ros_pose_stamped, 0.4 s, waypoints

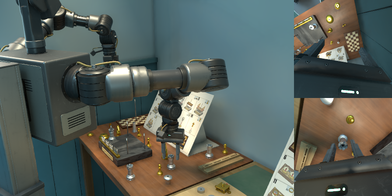R 425 -285 56, 0 0 -100, -40 92 0, 46. L 591 199 311, 0 0 -100, 84 54 0, 110. Base. Camera -524 -929 674, 75 60 -30, 61 -79 -4
right_pose: {position: {x: 0.4250, y: -0.2847, z: 0.0564}, orientation: {x: 0.202, y: -0.979, z: -0.001, w: 0.001}}
right_gripper: {position: 0.0463}
left_pose: {position: {x: 0.5910, y: 0.1993, z: 0.3111}, orientation: {x: 0.480, y: 0.877, z: 0.000, w: 0.001}}
left_gripper: {position: 0.1100}
base: {forward: 0.0000, left: 0.0000, turn_left: 0.000}

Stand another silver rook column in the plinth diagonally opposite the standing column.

right_pose: {position: {x: 0.4249, y: -0.2845, z: 0.0533}, orientation: {x: 0.203, y: -0.979, z: -0.001, w: 0.000}}
right_gripper: {position: 0.0063}
left_pose: {position: {x: 0.5905, y: 0.1995, z: 0.3113}, orientation: {x: 0.480, y: 0.877, z: 0.000, w: 0.001}}
